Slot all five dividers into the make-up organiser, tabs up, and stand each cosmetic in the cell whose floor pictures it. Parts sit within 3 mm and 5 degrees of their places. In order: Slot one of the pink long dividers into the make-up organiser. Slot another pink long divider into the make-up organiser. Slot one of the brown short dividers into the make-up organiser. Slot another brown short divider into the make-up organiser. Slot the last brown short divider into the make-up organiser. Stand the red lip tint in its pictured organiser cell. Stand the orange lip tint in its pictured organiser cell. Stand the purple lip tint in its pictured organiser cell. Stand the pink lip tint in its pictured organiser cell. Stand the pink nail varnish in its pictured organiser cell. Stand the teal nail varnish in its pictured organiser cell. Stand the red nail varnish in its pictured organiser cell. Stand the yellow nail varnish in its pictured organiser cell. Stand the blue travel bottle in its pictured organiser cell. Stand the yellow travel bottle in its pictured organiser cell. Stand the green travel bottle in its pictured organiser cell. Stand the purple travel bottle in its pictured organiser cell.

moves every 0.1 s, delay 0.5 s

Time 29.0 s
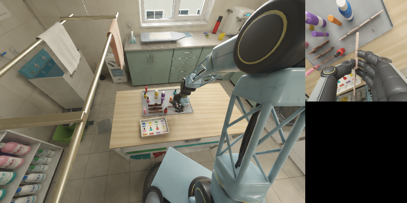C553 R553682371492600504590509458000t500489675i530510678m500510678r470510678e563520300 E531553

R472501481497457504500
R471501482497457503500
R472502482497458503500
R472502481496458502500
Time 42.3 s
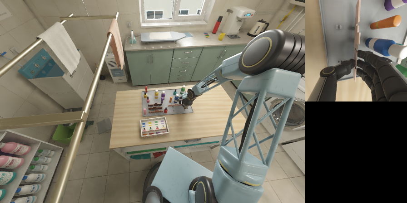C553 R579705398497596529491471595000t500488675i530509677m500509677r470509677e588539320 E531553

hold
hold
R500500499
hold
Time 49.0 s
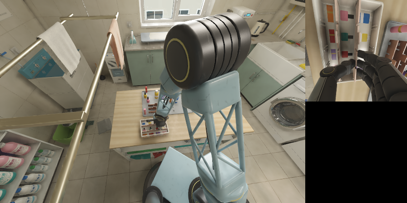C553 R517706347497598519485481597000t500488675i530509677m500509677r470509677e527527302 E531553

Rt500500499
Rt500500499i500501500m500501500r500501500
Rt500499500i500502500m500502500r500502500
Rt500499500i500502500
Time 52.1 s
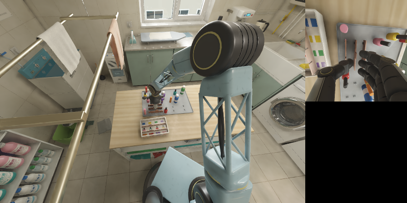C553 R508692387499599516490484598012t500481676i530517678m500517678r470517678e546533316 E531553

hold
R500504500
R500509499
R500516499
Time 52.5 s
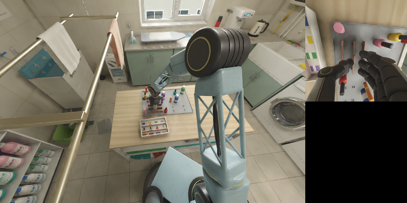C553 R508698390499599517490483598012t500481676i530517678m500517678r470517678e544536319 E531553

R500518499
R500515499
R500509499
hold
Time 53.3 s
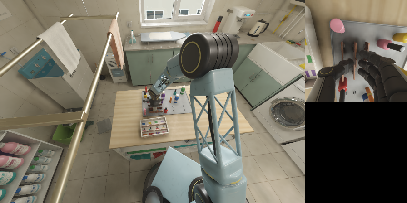C553 R508705389499599517490483598012t500481676i530517678m500517678r470517678e542540322 E531553

Rt500505500m500495500r500496500
Rt500505500i500495500m500495500r500495500
Rt500505500i500495500m500495500r500495500
Rt500501500i500495500m500499500r500495500
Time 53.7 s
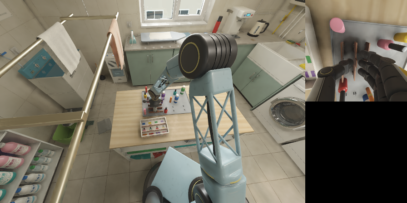C553 R508705389499598517490483598012t500481676i530517678m500517678r470517678e541540322 E531553

Rt500501499i500500499m500498499r500501500
Rt500505498i500500499m500496498r500500499
Rt500509497i500498499m500494498r500498499
Rt500510496i500497499m500494498r500496499
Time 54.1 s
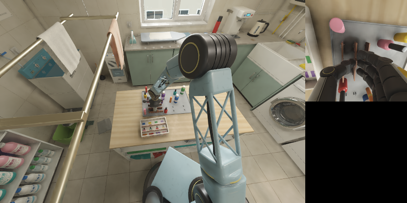C553 R508706389499598517490483598002t500486676i530511678m500511678r470512678e541540322 E531553

Rm500493497r500497499
Ri500498499m500491497r500498499
hold
hold
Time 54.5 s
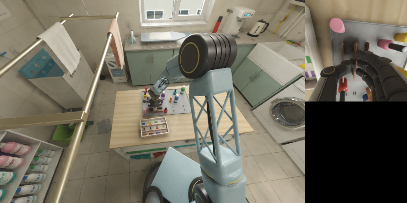C553 R508706389499599517490483598000t500487676i530509677m500511678r470510677e541540322 E531553

R500494500i500499500r500499500
R500486499
R499475497500498500500
R498468494499494500500
R496467487497486499500
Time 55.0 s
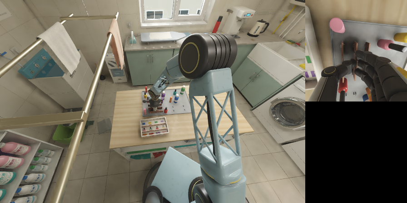C553 R508706389499599517490483598000t500489675i530506676m500512679r470506676e541540322 E531553

R494471480495478499500
R491477473493470498500
R489483469492465497500
R487489467492462495500
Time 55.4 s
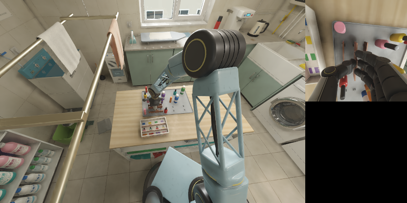C553 R507699388498598517489483598000t500489675i530505676m500512679r470505676e543537320 E531553

R486493465492461494500
R485496464493462493500
R486498463494462493500e499503503
R485499463495462492500e493502502
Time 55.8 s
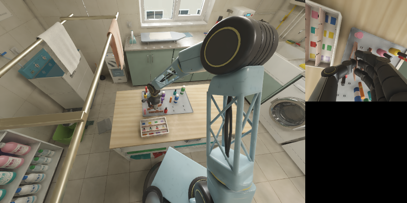C553 R504688380496599509457490590000t500489675i530505676m500512679r470505676e553531315 E531553

R485500463496462491500e488501500
R485501463498464491500
R485502462499468492500m500490496
R487505463499476494500
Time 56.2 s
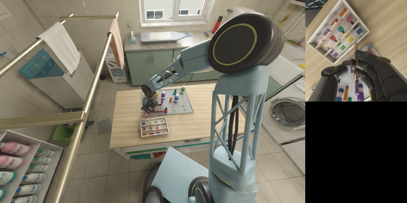C553 R499685365502600499417502555000t500489675i530505676m500512679r470505676e557530314 E531553

R487509465499483496500
R489516473500491498500
R493522481
R497520490
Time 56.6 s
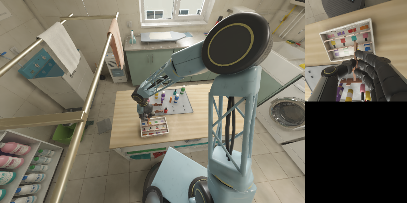C553 R494685350515599500401515506000t500489675i530505676m500512679r470505676e553530314 E531553

R500515496
hold
R500502500
hold
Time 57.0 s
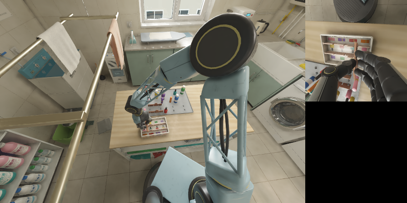C553 R489689339519598503403520486000t500489675i530505676m500512679r470505676e544530312 E531553

hold
hold
hold
hold
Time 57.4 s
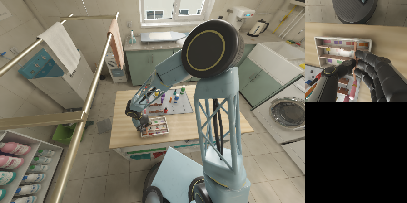C553 R489695336519598503403520486000t500489675i530505676m500512679r470505676e541533315 E531553

R501500500499500501500
R503502499
R504503499499500501500
R501504499
R499504500
R498504500
R498504499
R498503499
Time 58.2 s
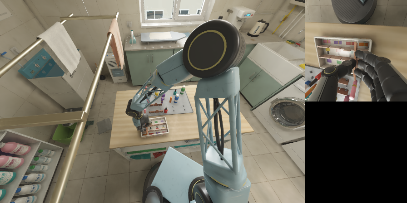C553 R489695336519598502403519486000t500489675i530505676m500512679r470505676e542533315 E531553

R499502499500500502500t500507497m500489495
R501501500499500505500
R504500500499500508500
R506500500498500512500
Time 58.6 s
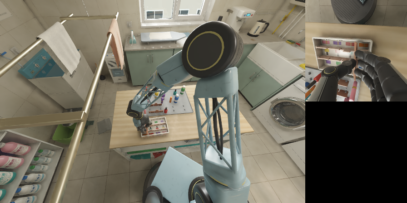C553 R489697336518598502403518486000t500489675i530505676m500512679r470505676e541534316 E531553

R507500500498500514500
R509501501498500514500
R508502501498500514500
R507502501498500513500
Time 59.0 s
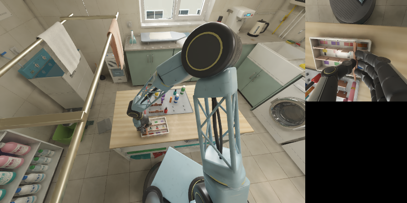C553 R489698336515599501402515486000t500489675i530505676m500512679r470505676e542535317 E531553

R507503501498500511500
R505505500498500508500
R503506500499500506500
R502506499
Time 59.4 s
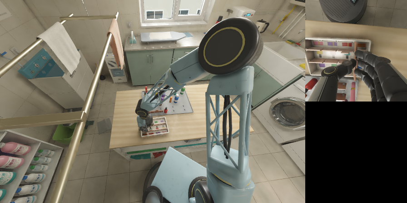C553 R490698336501600499401501485000t500489675i530505676m500512679r470505676e554533317 E531553

R501505499500500502500
R500505499
R500505500
R500505499
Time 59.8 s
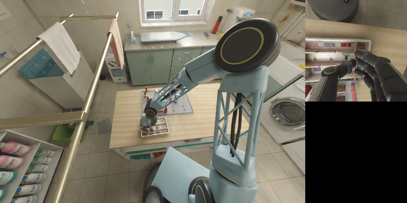C553 R493700337483599497402483486000t500489675i530505676m500512679r470505676e566535320 E531553

R500505499t500504499m500492497
Rt500501500m500498500
Rt500499500m500501500
Ri500501500r500501500
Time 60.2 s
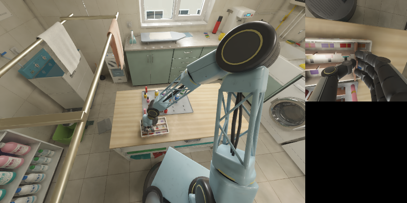C553 R493702337480598496403480486000t500489675i530505676m500511679r470505676e568537322 E531553

Rt500499499i500502500m500501499r500502500
hold
Rt500496499i500504500m500504499r500504500
Rt500496500i500504500m500504500r500504500
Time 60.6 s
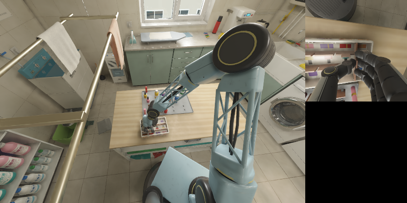C553 R493704336480598496403479486000t500489676i530505676m500512679r470505676e566538322 E531553

Ri500505500m500502500r500505500
Ri500505501r500505501
Rt500498501i500505502m500499500r500504502
Rr500503502
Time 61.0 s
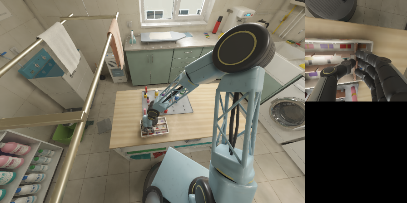C553 R493704336480598496403480486003t500487675i530506676m500514679r470507676e566538322 E531553

Rr500502501
hold
Ri500501500
hold
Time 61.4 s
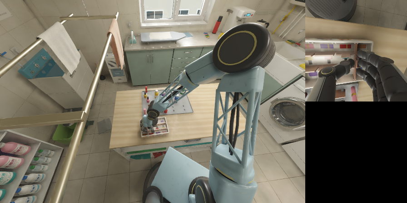C553 R493704336480598496403480486010t500484675i530512676m500517678r470513677e566538322 E531553

R500496500
R501490500r500501500
R501480501500501500500t500498500i500502500m500501500r500502500
R502473503500502500500
R504472508500508499500i500501500
R508476516500515499500
R510482522499524498500
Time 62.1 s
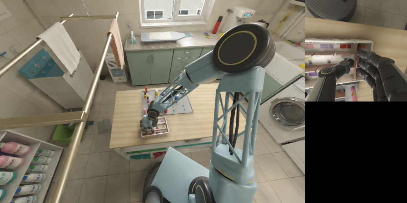C553 R493704336480598496403480486010t500483676i530515678m500516678r470515678e566537322 E531553

R513488526499532498500e490486484
R513492527499537497500e480486485
R513495528500539497500e475488487
R513496529499539497500e473492489
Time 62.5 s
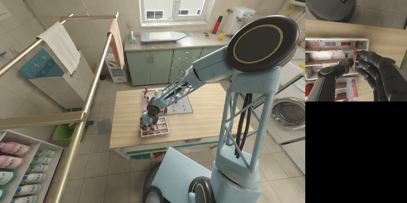C553 R494694338480598498402480490012t500481676i530517678m500517678r470517678e572532316 E531553

R514498529499539497500e474496493
R514499530498539497500
R514500529498540497500
R514502529498538498500
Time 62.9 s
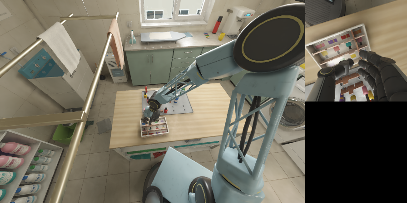C553 R498689346483598503404483524013t500481676i530517678m500517678r470517678e569527310 E531553

R513503529498536498500
R514505529498529499500
R514507529499521499500
R513513525500512499500
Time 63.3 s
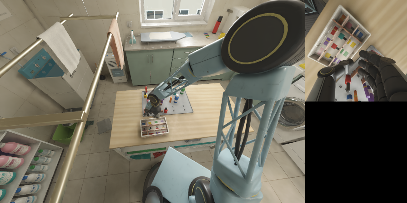C553 R504687360491599508436488576013t500481676i530517678m500517678r470517678e560525307 E531553

R509518519
R505519511500501500500
R503515505
R501509500
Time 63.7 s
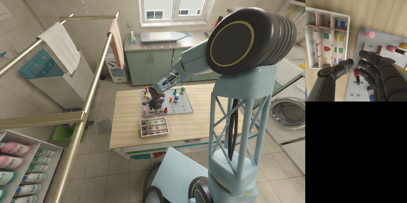C553 R509688370497600507476492597013t500481676i530517678m500517678r470517678e553527310 E531553

hold
hold
hold
hold
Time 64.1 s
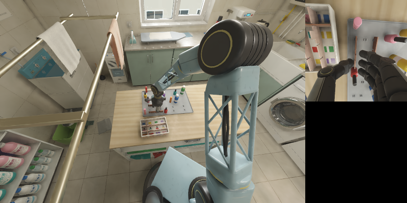C553 R513695380499600507490493599013t500481676i530517678m500517678r470517678e552533317 E531553

R500505500
R501510500
R501516500
R501517500
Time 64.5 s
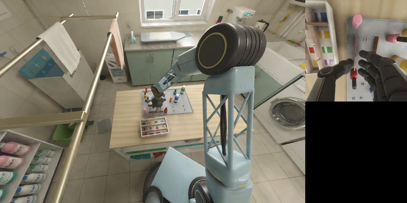C553 R514697380499600507490493599013t500481676i530517678m500517678r470517678e552534318 E531553

R501514500
R500509500
R500505499
hold
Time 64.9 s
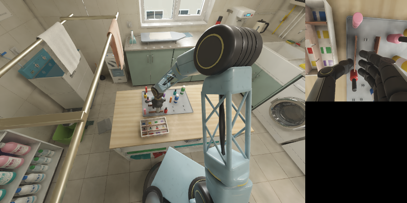C553 R514700380499600507490493599013t500481676i530517678m500517678r470517678e551535319 E531553

hold
Rt500502500i500499500m500498500r500498500
Rt500506500i500496500m500495500r500495500
Ri500496500m500495500r500495500
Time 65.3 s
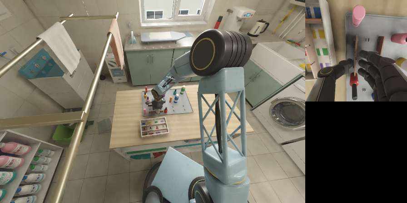C553 R514705380499600507491493599013t500481676i530517678m500517678r470517678e549539322 E531553

Rt500506500i500495500m500494500r500495500
Rt500506500i500495500m500494500r500495500
Rt500501500i500495500m500499500r500495500
Ri500495500r500496500
Rt500505498i500500499m500496498r500499499
